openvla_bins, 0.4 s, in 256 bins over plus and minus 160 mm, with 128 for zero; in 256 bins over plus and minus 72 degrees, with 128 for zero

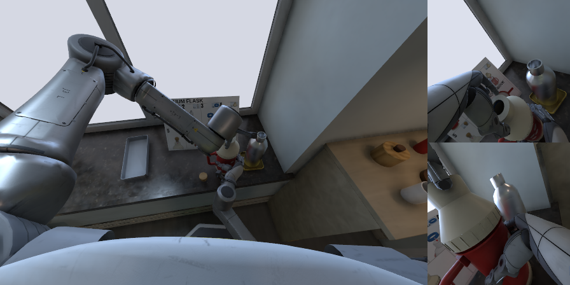R 70 79 769, -35 -41 84, 92 -31 23, 95, tips 9 -7 134, 26 105 137, 7 103 136, -11 102 132. L 68 -20 644, -1 59 81, -20 79 -58, 48, tips 11 -7 134, 16 -95 136, 7 -48 78, -11 -44 70. Base. Head 3 54. Camera 770, 0 -58 -81

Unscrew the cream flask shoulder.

128 128 128 128 128 128 196 128 128 127 128 128 128 128 128 128 129 129 127 129 130 127 128 174 192 115 128 128 128 128 128 128 128 129 129 128 128 128 128 128 128 128 128
